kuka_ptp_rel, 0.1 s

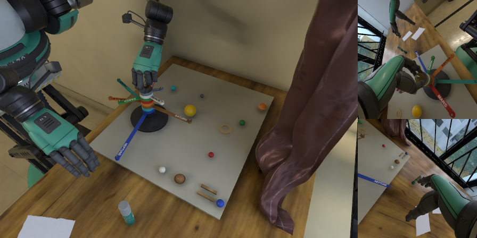R joints 54 37 -38 132 35 -109 54, 462 -119 171, 0 0 -100, 100 0 0, 96, tips 15 -12 123, 21 106 124, 4 106 125, -13 107 122, -28 104 102. L joints 121 70 -109 114 121 -60 -47, 448 182 165, 0 1 -100, -14 99 1, 19, tips 19 -28 124, 25 -62 125, 5 -62 124, -10 -43 56, -22 -41 51. Torso joints 190. Base. Camera 835 -269 641, -34 58 -74, 86 50 0

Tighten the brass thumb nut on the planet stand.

R: PTP_REL {A1 -0.03, A2 0.03, A3 0.02, A4 -0.02, A5 0.01, A6 0.05, A7 -0.02}
L: PTP_REL {A1 -1.92, A2 -3.45, A3 1.74, A4 -4.14, A5 2.73, A6 -6.10, A7 -9.63}
L: GRIP(3.8)
L: SET_thumb({thumb_x -1.3, thumb_y 0.6, thumb_z 0.1})
L: SET_middle({middle_x 0.1, middle_y -0.4, middle_z 1.6})
